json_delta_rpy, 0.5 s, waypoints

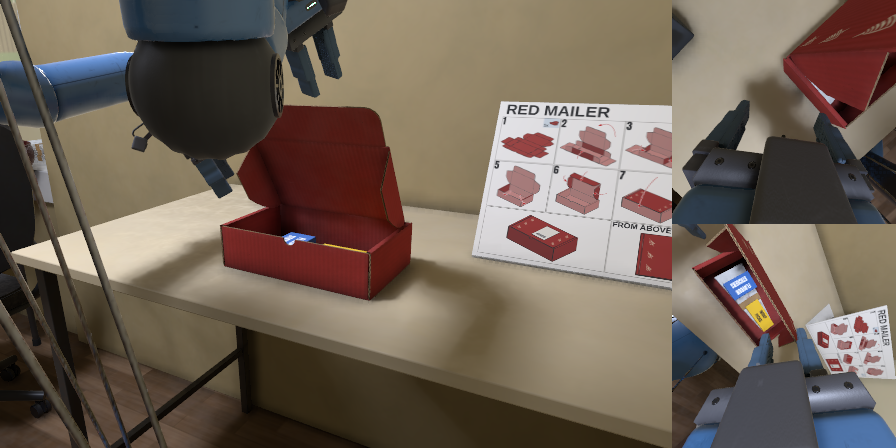R 447 -47 314, 55 8 -83, 82 -25 51, 36. L 495 212 127, 37 -29 -88, -73 -68 -8, 94. Base. Camera -130 -459 325, 79 53 -30, 56 -83 0

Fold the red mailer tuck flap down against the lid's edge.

{"right": {"position": {"x": 14.3, "y": 49.1, "z": -17.5}, "rotation": {"roll": -11.3, "pitch": 4.4, "yaw": 14.3}}, "left": {"position": {"x": 106.4, "y": 10.0, "z": -6.5}, "rotation": {"roll": 6.1, "pitch": 2.0, "yaw": -27.1}}, "base": {"forward": 0.1, "left": 0.0, "turn_left": 0.0}}
